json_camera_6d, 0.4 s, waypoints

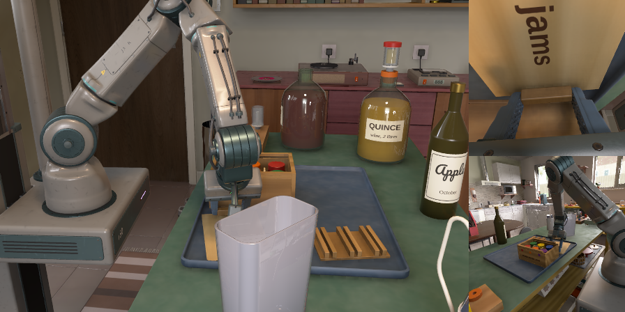R -10 112 965, -7 57 82, -99 5 -12, 54. Camera 466, -1 -94 -35
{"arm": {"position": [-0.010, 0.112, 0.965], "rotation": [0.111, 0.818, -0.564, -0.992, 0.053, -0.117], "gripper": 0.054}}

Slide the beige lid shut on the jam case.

{"arm": {"position": [-0.011, 0.087, 0.957], "rotation": [0.111, 0.818, -0.564, -0.992, 0.054, -0.117], "gripper": 0.044}}
